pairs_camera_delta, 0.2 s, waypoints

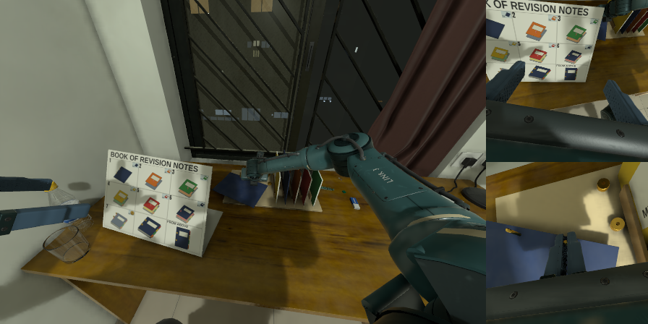R 56 83 787, 6 28 96, 99 7 -9, 4. L -303 57 265, 31 13 94, 90 28 -34, 110. Base. Camera 1307, 0 -84 -55

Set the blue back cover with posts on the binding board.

R: position x=-5 y=-3 z=+5 rotation rx=+0.0 ry=-7.9 rz=-5.2 grip=-4 | L: position x=+0 y=+0 z=+0
